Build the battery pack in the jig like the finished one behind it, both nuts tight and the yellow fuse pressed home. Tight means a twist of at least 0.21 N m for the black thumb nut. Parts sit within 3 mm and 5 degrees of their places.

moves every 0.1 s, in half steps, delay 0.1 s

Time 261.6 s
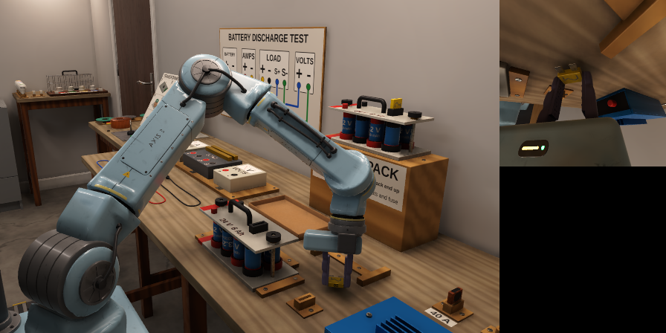C516 R545612431496597474598500481028e479523465

Re502504503
hold
hold
R504500499500500500512
R507498500
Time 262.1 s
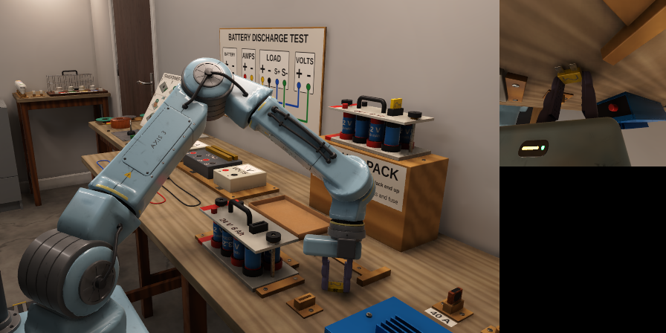C516 R545614431495597474598500481028e480525466

hold
R502500499
hold
hold
hold
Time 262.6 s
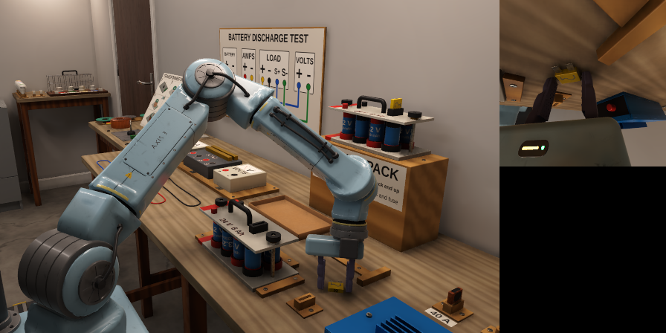C516 R546614431495597474598500481040e481525466

hold
R501494502509500499500
R501490502521500496500
R500494500545500492500
R501500504566500488500
R502498503574500485500
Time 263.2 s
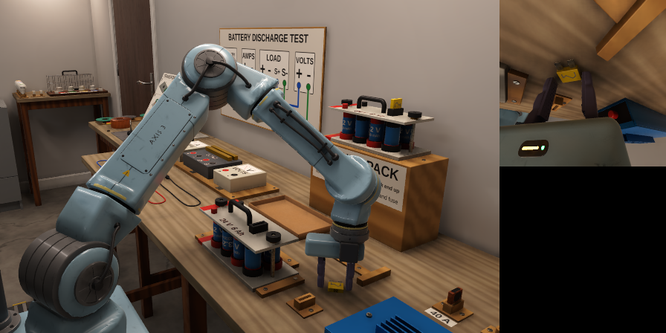C516 R546613431499600498598500481040e482518457

R501496504574500485500
R502494506572498486500e541478387
R501494504572498486500
R501494504572500486500
R503494501557500489500
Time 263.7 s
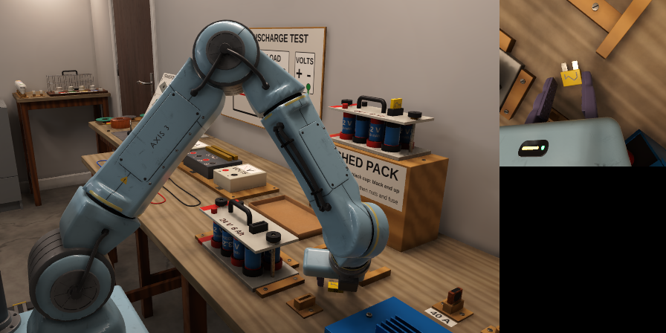C516 R546612433511579560598500481040e492508426

R503496501539500491500
R501498502523500495500
hold
hold
hold
